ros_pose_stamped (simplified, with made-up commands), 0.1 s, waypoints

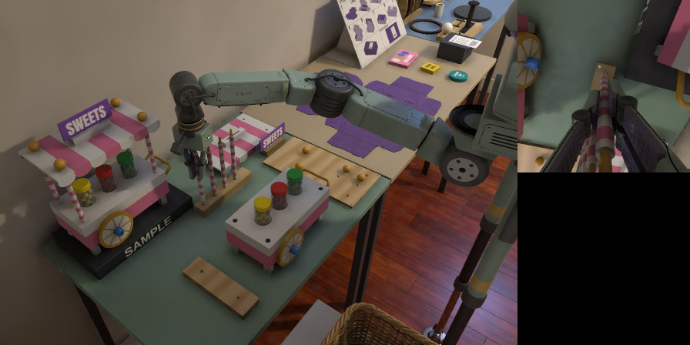R 837 266 157, 0 0 -100, 100 9 0, 9. Base. Camera 237 963 936, 38 -65 -66, -87 -49 -3
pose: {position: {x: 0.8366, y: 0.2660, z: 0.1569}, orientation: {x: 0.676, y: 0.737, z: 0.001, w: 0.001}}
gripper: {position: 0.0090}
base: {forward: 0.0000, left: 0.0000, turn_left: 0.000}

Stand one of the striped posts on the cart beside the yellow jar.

pose: {position: {x: 0.8079, y: 0.2848, z: 0.2130}, orientation: {x: 0.676, y: 0.737, z: -0.002, w: 0.001}}
gripper: {position: 0.0005}
base: {forward: 0.0004, left: -0.0002, turn_left: 0.000}
